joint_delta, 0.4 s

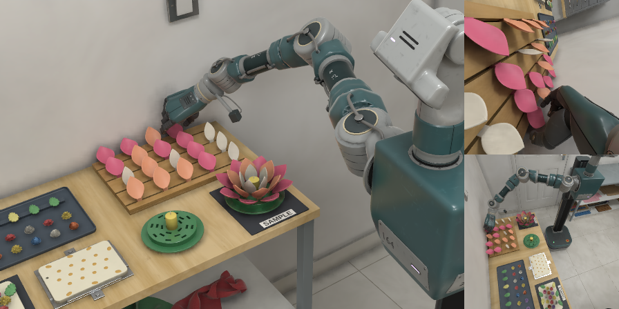R joints 69 110 -112 60 3 27 49, 215 -831 48, 11 -58 -81, 99 16 2, 35, tips 14 13 124, 15 80 126, 7 44 74, -10 40 66, -22 39 59. Torso joints 663. Base. Camera 659 681 1035, -30 -76 -57, -91 40 -5

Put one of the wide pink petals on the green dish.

R508497490496506500494500i500500500m500500500r500501499l500500500 B500500500
